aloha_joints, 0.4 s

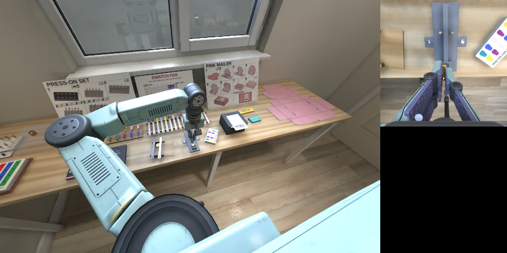R joints -36 95 84 124 83 92 98, 583 -175 86, 0 0 -100, -12 -99 0, 4. Torso joints 581. Base. Camera 230 -28 589, 63 -24 -74, -35 -94 0
[-0.629, 1.660, 1.470, 2.163, 1.444, 1.608, 1.718, 0.03, 0.581, 0.000, 0.000, 0.000]

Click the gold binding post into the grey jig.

[-0.620, 1.657, 1.475, 2.165, 1.449, 1.599, 1.687, 0.00, 0.581, 0.000, 0.000, 0.000]
